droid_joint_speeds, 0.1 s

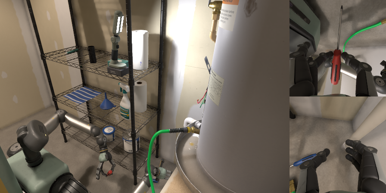R joints 17 19 6 92 -19 -66 100, 695 -418 157, 67 -21 -72, -1 -96 27, 42, tips 0 -31 145, 23 29 147, 0 29 147, -23 29 146. L joints 98 19 -109 101 -39 30 -25, 408 -107 253, -37 -54 -75, 88 -47 -9, 21, tips 0 19 144, 23 -77 145, 0 -19 146, -23 -78 145. Torso joints 26. Camera -194 -815 1355, 73 49 -48, 55 -83 0

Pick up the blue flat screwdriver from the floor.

[0.01, -0.06, 0.03, -0.03, -0.02, 0.04, -0.42, 0.67, 0.000, 0.000, 0.000, 0.000, 0.000, 0.000, 0.000, 0.000, 0.000, 0.000, 0.000, 0.000, 0.01, 0.00, 0.01, 0.00, 0.00, 0.01, 0.01, 0.95, 0.000, 0.000, 0.000, 0.000, 0.000, 0.000, 0.000, 0.000, 0.000, 0.000, 0.000, 0.000, -0.005]
